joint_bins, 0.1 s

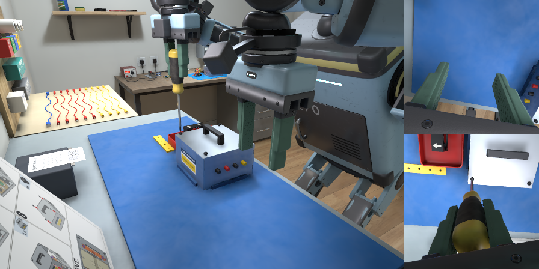R joints 143 21 -81 79 -71 111 -134, 522 -103 258, -2 -1 -100, -29 96 0, 29. L joints 149 37 -101 87 -68 97 -131, 546 220 199, 0 0 -100, -1 -100 0, 55. Torso joints 350. Base. Camera 773 461 365, -44 -80 -40, -87 49 -1

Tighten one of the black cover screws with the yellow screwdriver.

130 129 122 129 131 123 134 0 128 128 128 128 128 128 128 128 128 128 128 128
